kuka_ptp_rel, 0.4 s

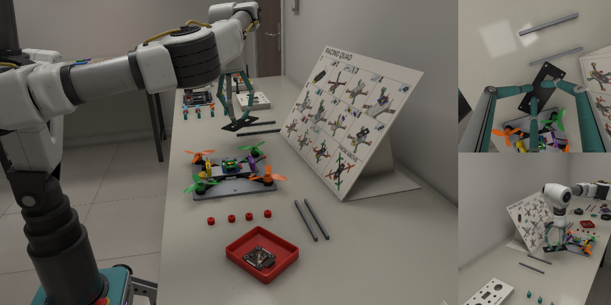R joints 107 5 -85 73 -89 98 -65, 573 127 76, 5 -4 -100, 68 -73 6, 23, tips 0 -10 198, 20 10 199, -20 10 199. Torso joints 212. Base. Camera 468 -859 428, 7 90 -42, 99 -11 -8

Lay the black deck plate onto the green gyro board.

PTP_REL {A1 0.08, A2 11.53, A3 0.69, A4 11.91, A5 1.60, A6 1.25, A7 17.49}
GRIP(8.4)
